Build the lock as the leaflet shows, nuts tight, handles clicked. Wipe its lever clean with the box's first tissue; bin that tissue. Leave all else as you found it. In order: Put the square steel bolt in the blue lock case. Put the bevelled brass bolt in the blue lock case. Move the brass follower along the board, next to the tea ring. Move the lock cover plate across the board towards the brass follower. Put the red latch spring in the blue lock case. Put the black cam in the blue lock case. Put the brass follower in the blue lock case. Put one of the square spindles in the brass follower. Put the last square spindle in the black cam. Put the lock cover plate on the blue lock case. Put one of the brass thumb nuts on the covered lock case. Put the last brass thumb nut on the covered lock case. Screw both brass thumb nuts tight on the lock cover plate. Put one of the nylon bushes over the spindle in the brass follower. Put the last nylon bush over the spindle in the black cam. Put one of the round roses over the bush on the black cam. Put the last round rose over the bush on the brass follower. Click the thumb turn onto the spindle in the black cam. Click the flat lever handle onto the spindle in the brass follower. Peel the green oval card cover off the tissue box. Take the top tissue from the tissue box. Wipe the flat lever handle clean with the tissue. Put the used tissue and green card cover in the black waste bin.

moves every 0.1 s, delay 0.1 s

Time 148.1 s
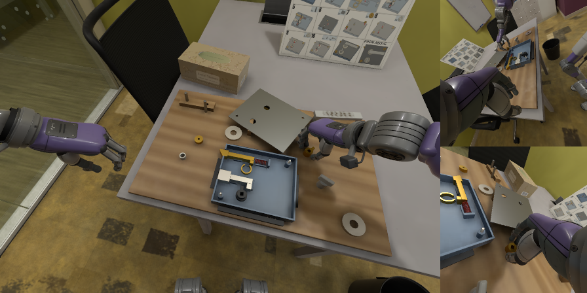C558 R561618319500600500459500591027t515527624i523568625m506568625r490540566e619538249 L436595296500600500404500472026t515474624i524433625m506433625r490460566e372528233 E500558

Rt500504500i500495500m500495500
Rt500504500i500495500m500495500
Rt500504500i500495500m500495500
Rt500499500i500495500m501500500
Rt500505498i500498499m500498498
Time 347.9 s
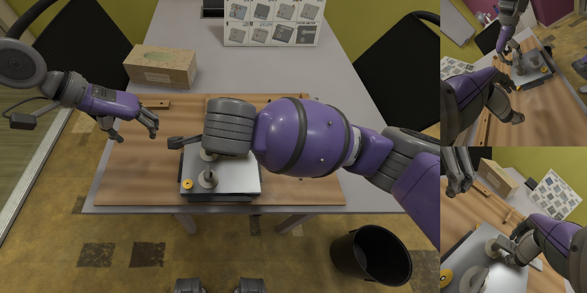C558 R497601315503600500497500600036t515521624i524572625m506572626r490540565e571569284 L448594315500600500403500474059t515490625i524416625m507416625r490460566e379522258 E500558

R485491499500501502500t500501500e486497507
R487492499500501501500
R491494500500501501500
R495496500
hold
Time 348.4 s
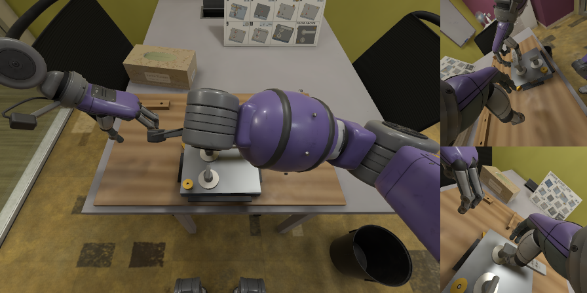C558 R490597315500600500499500600036t515522624i524572625m506572626r490540566e564568287 L448594315500600500403500474059t515490625i524416625m507416625r490460566e379522258 E500558

hold
Rt500503500i500498500m500496500
Rt500505500i500495500m500494500
Rt500505500m500494500
Rt500505500i500495500m500494500
Rt500504500i500495500m500494500
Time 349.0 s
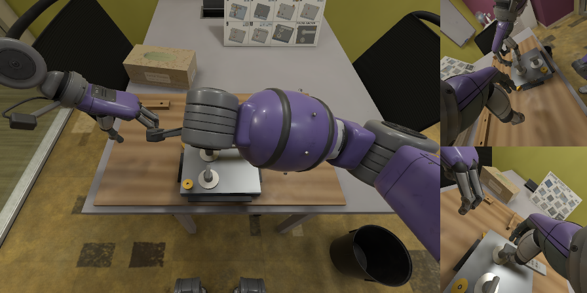C558 R490597315500600500499500600025t515527624i524568625m506566626r490540566e564568287 L448594315500600500403500474059t515490625i524416625m507416625r490460566e379522258 E500558

Rt500504500i500495500m500494500
Rt500504500i500495500m500494500
Rt500505500i500495500m500495500
Rt500505500i500495500
Rt500505500i500496500
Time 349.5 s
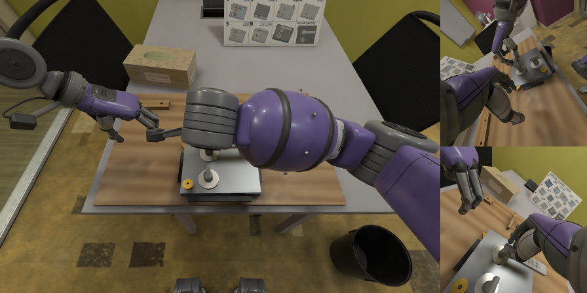C558 R490597315500600500499500600010t515534625i524560625m506557626r490540566e564568287 L448594315500600500403500474059t515490625i524416625m507416625r490460566e379522258 E500558

Rt500507498i499497499m500496498
Rt500501500i500499500m500500499
Rm500501500
R500503501t500498501
R500505501
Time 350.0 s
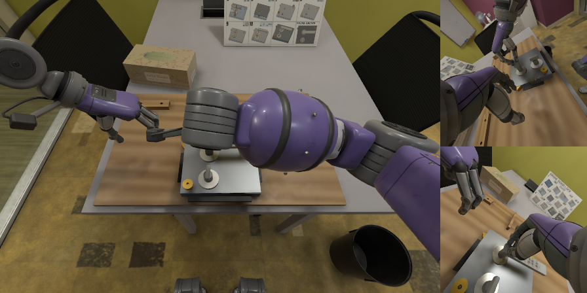C558 R490597315500600500499500600004t515537624i524557625m506556625r490540566e564568287 L448594315500600500403500474059t515490625i524416625m507416625r490460566e379522258 E500558

R500507500
R500511500
R500513500
R501515500
R501516500
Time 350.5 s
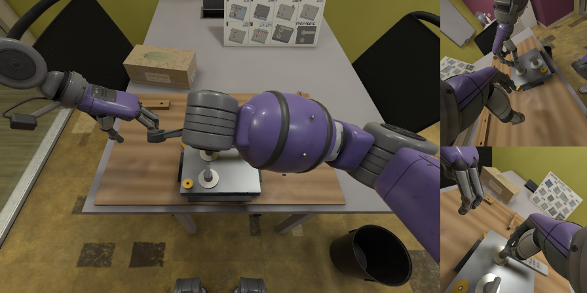C558 R490598316499600501499499600004t514538624i524556625m506556625r490540566e564569287 L448594315500600500403500474059t515490625i524416625m507416625r490460566e379522259 E500558

hold
Rt502500500
Rt503500500
hold
Rt503500501
hold
Rt504500501
R501514500
R501511500
R501506500t505499501
R501502500
R500499500t504496501i500503500m500503500
R500498499t503489500i500508500m500509500
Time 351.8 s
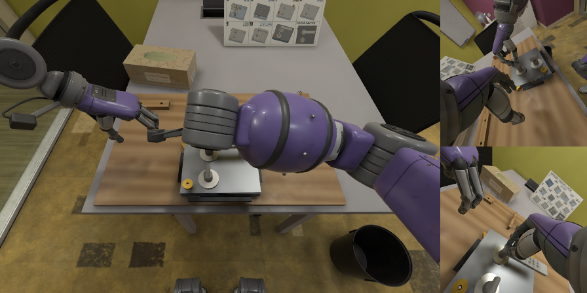C558 R490598315500600500499500600004t516538625i524556625m506556625r490540566e564569287 L448594315500600500403500474059t515490625i524416625m507416625r490460566e379522258 E500558

Rt500484500i500513500m500513500
Rt497488499i500512500m500512500
hold
hold
hold
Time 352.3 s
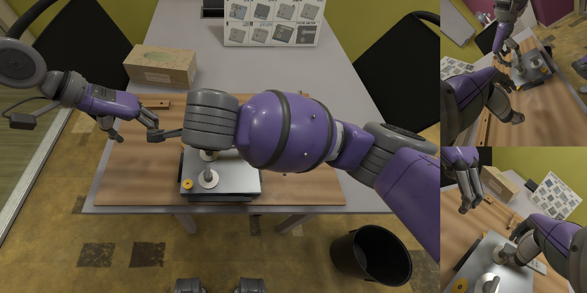C558 R490598315500600500499500600034t516522624i524571625m506571625r490540566e564569287 L448593315500600500403500474059t515490625i524416625m507416625r490460566e379522258 E500558

Rt499500500
hold
R504502500
R508505500
R512507501
R514508500e515499495
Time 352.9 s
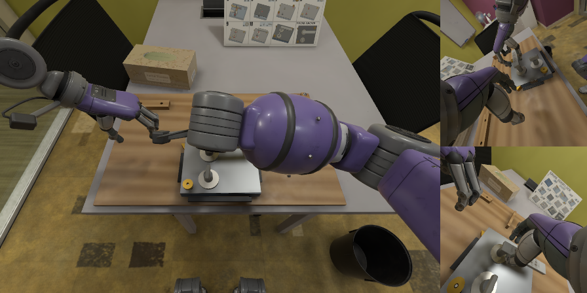C558 R493599315500600500499500600035t515522624i524572625m506572625r490540566e566569286 L448594315500600500403500474059t515490625i524416625m507416625r490460566e379522258 E500558

R513507500e514498496
R510505500
R505503500
hold
hold
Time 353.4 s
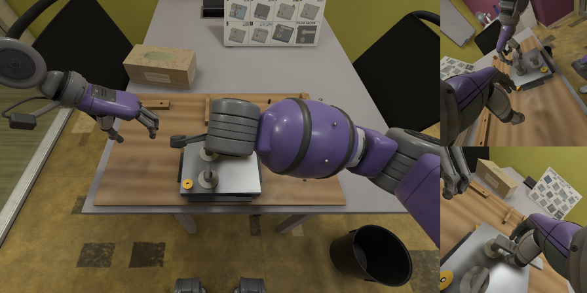C558 R498602315500600500499500600035t515522624i524572625m506572625r490540566e572569284 L448593315500600500403500474059t515490625i524416625m507416625r490460566e379522258 E500558

Rt500502500i500497500m500497500
Rt500505500i500495500m500495500
Ri500495500m500495500
Rt500504500i500495500m500495500
Rt500503500i500495500m500495500
Rt500504500i500497500m500500499
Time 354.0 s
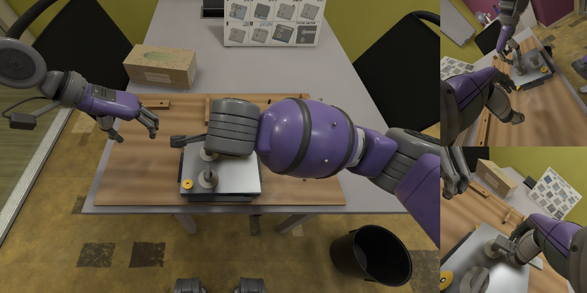C558 R498602315500600500499500600024t515527624i524565626m506566626r490540566e572569284 L448593315500600500403500474059t515490625i524416625m507416625r490460566e379522258 E500558

Rt500505499m500498499
Rt501515496i499493498m500492497r500500498
Rt502525491i498487495m499487495r500500497
Rt503526490i498486495m499487495r500500497
Rt503527490i498485495m499486494r500500497
Rr500500497
Rr500500497
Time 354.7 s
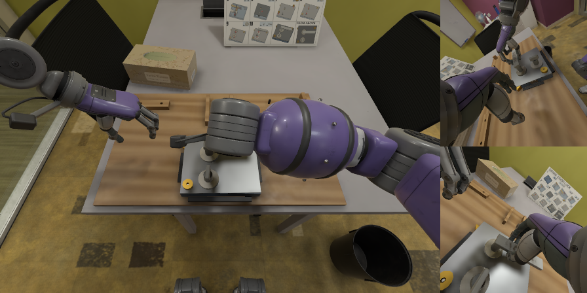C558 R498602315500600500499500600020t515529624i524564625m506565625r490540562e572569284 L448593315500600500403500474059t515490625i524416625m507416625r490460566e379522258 E500558

Rr500501497
hold
Rr500501498
R500499499
R500498499r500501498
R500498500
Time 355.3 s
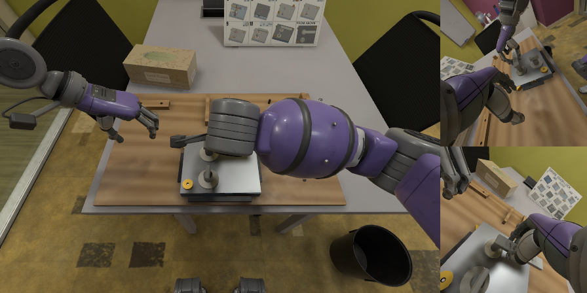C558 R498602315500600500499500600020t515529624i524564625m506565625r490542557e572569284 L448594315500600500403500474059t515490625i524416625m507416625r490460566e379522258 E500558

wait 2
Rt501514496i499492498m500493498
Rt500501500i500499500m500499500
R500495499t500499500i500501500m500501500
R500488500t500499500i500501500m500501500
R499479501500499500500t500498499i500502499m500502499
R498474502500497500500t500496500i500504500m500504500r500499502
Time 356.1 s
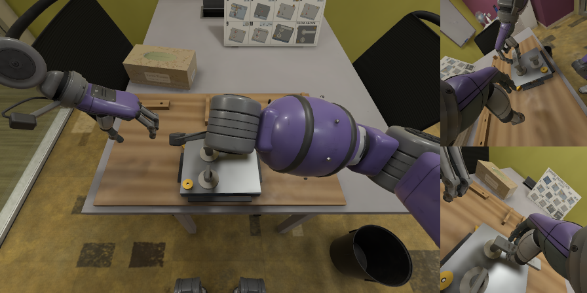C558 R498599315500600500499500600024t515527624i524566626m506566625r490542556e572568285 L448593315500600500403500474059t515490625i524416625m507416625r490460566e379522258 E500558

R492473509500490500500t500493500i500507500m500507500r500499505
R487476516499483499500t500497500i499503500m500502500r500499505
R484480521500479499500t500499500i499501500m500501500r500499506e500480511
R481482523500477500500r500499505e500480510
R481483523500476501500e498483509
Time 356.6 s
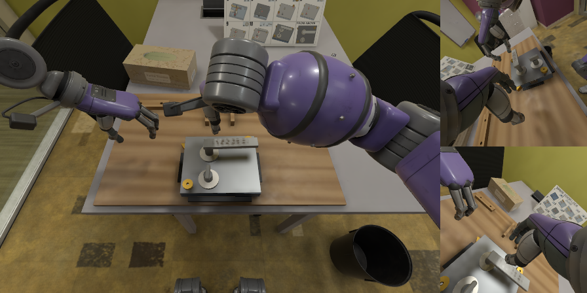C558 R493586322501600500476500597034t515522624i524571625m506571625r490541562e570560290 L448594315500600500403500474059t515490625i524416625m507416625r490460566e379522258 E500558

R481484522500476501500r500500502e496485508
R482484522500476501500
R484485521500478501500
R488489516500484501500
R492493510501490501500
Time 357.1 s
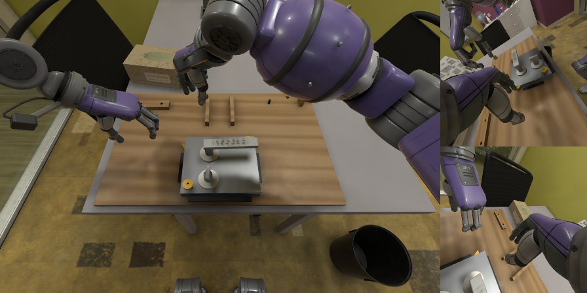C558 R482577334500600499436501577034t515522624i524571625m506571625r490540566e567551295 L448594315500600500403500474059t515490625i524416625m507416625r490460566e379522258 E500558

R496497504501495500500
hold
hold
hold
hold
R498501505500499500500
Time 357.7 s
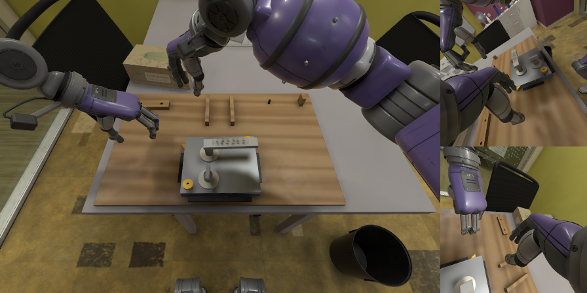C558 R480575336500600500429500570034t515522624i524571625m506571625r490540566e565550296 L448594315500600500403500474059t515490625i524416625m507416625r490460566e379522258 E500558

R495502512500498500500
R490504522500497500500
R486506531500495500500
R483507538500494500500
R481507543500493500500
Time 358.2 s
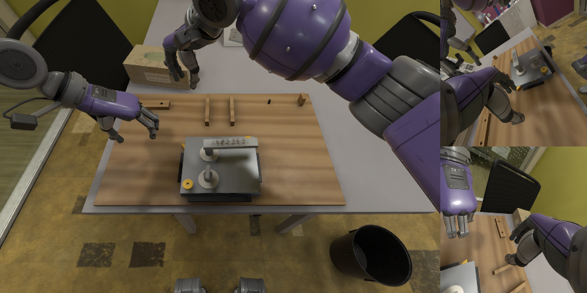C558 R476577345500600500426500567034t515522624i524571625m506571625r490540566e559549298 L448594315500600500403500474059t515490625i524416625m507416625r490460566e379522258 E500558

R482506541501493500500
R485505535501494501500
R489503524501496501500
R493502515
R497501508
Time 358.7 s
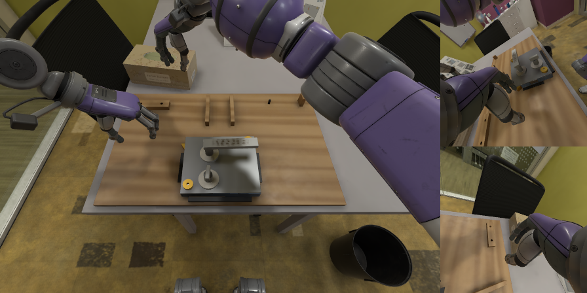C558 R468580365500600499418501558034t515522624i524571625m506571625r490540566e539543300 L448594315500600500403500474059t515490625i524416625m507416625r490460566e379522258 E500558

hold
hold
hold
hold
R501500500
R502500500 B500500501
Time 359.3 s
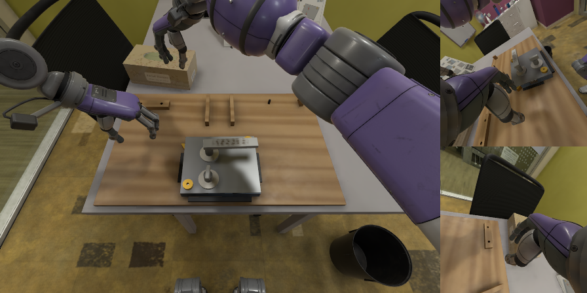C558 R467580367500600500418500558034t515522624i524571625m506571625r490540566e537542300 L448594315500600500403500474059t515490625i524416625m507416625r490460566e379522258 E500558

R503500500 B501500503
R504500500 B501501503
R505500500500501500500 B501501504
R506500500 B501501505
R507500500500501500500 B501500506
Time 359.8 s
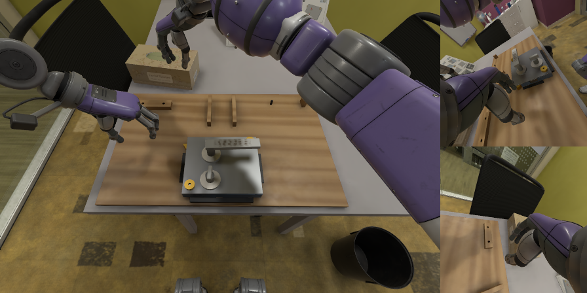C558 R469580367500600500419500558034t515522624i524571625m506571625r490540566e539542300 L448594315500600500403500474059t515490625i524416625m507416625r490460566e379522258 E500558

R508501500500501500500 B501500506
R510501500500502500500 B501501507
R510500500 B501501508
R510499500500502500500 B501501509
R512500500e513499501 B502502509
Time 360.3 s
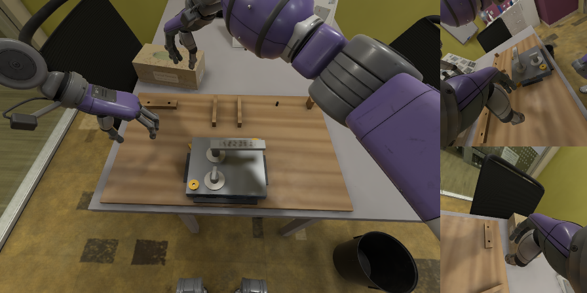C558 R474580367500600500420500560034t515522624i524571625m506571625r490540566e544544300 L448594315500600500403500474059t515490625i524416625m507416625r490460566e379522258 E500558

R513500500499502500500 B502502510
R514500500 B502501511
R515500499500502500500 L500500500 B502501512
R517500499500503500500 B502502513
R517500499500503500500 B502502513
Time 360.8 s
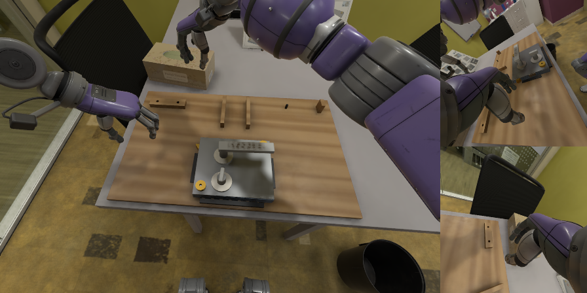C558 R482580367500600500423500564034t515522624i524571625m506571625r490540566e552544300 L448594315500600500403500474059t515490625i524416625m507416625r490460566e379522258 E500558

R517500499500503500500 B502502514
R518500499500503500500 B503502515
R520500498500503500500 B503502516
R520500498500503500500 B503502516
R521500498500503500500 B503502517
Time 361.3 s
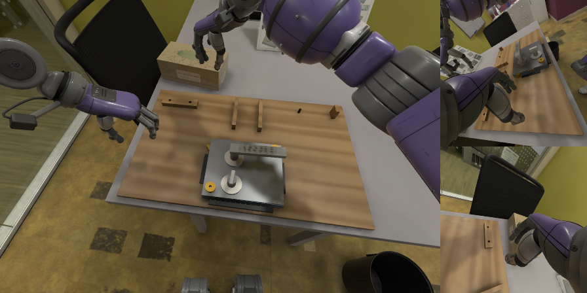C558 R492580366500600500427500568034t515522624i524571625m506571625r490540566e561546298 L448594315500600500403500474059t515490625i524416625m507416625r490460566e379522258 E500558

R521500497499504500500 B503502517
R522501496499504500500 B503503518
R523500496500503500500 B503503518
R523500496500504500500 B503503519
R525500496500504500500 B503502520
